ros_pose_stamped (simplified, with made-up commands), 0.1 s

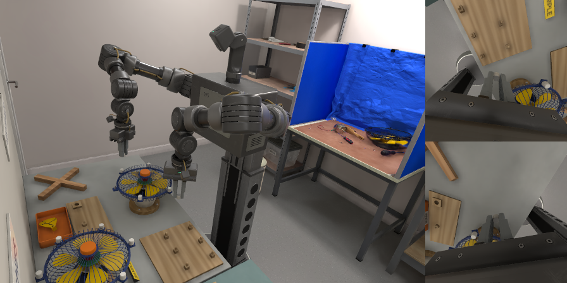R 447 -214 161, 0 0 -100, -90 -45 0, 14. L 418 163 162, 1 0 -100, 75 -66 1, 14. Base. Camera 927 823 768, -63 -65 -42, -75 66 11
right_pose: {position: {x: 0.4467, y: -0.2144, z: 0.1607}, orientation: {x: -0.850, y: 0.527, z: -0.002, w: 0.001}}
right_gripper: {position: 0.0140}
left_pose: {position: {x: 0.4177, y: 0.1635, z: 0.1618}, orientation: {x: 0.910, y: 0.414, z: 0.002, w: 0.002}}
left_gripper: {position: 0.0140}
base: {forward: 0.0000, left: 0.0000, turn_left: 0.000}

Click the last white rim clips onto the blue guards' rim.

right_pose: {position: {x: 0.4794, y: -0.1668, z: 0.1780}, orientation: {x: -0.917, y: 0.399, z: 0.000, w: -0.002}}
right_gripper: {position: 0.0000}
left_pose: {position: {x: 0.3939, y: 0.1150, z: 0.1781}, orientation: {x: 0.961, y: 0.277, z: -0.002, w: 0.001}}
left_gripper: {position: 0.0000}
